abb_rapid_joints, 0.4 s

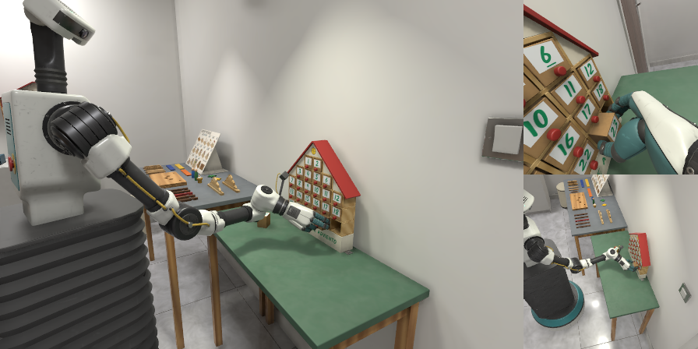R joints 36 2 53 -62 -58 148, 674 -374 92, 81 -24 -54, -27 -96 2, 40, tips 15 19 124, 24 74 125, 6 74 125, -10 43 56, -22 42 51. Torso joints 284. Base. Camera -150 -897 506, 69 68 -24, 70 -71 -2
MoveAbsJ [36.4,1.6,53.4,-62.5,-57.9,148.1], vmax, fine, tool0;
g_MoveTo 40.3;
Set_thumb [15.4,18.5,124.3];
Set_index [23.6,73.9,125.4];
Set_middle [6.4,73.8,124.9];
Set_ring [-10.2,42.7,56.1];
Set_little [-22.1,42.3,50.6];
Set_torso [284.2];
Set_base [0.0,0.0,0.0];

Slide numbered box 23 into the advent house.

MoveAbsJ [38.1,1.2,48.8,-66.3,-57.7,154.2], vmax, fine, tool0;
g_MoveTo 25.5;
Set_thumb [15.6,33.7,121.2];
Set_index [23.3,65.9,124.0];
Set_middle [6.3,67.0,123.5];
Set_ring [-10.5,42.1,55.7];
Set_little [-21.7,42.3,50.5];
